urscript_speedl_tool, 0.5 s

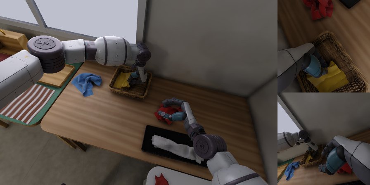R 164 577 320, -75 52 42, 49 0 87, 37, tips 21 29 153, 30 87 154, 6 87 154. L -2 729 609, -61 77 17, -74 -63 21, 0, tips 22 -43 154, 30 -62 155, 6 -64 156. Base. Camera 777, 6 81 58, 100 -7 0

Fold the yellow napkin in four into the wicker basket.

speedl(in_tool([0.000, 0.000, 0.000, 0.00, 0.00, 0.00]), a=5) # right
rq_move(175) # right
set_thumb([0.000, 0.000, 0.000]) # right
set_index([0.000, 0.000, 0.000]) # right
set_middle([0.000, 0.000, 0.000]) # right
speedl(in_tool([0.000, -0.031, -0.020, 0.28, 0.00, 0.00]), a=5) # left
rq_move(255) # left
set_thumb([0.000, 0.000, 0.000]) # left
set_index([0.000, 0.000, 0.000]) # left
set_middle([0.000, 0.000, 0.000]) # left
set_base([0.000, 0.000, 0.000])
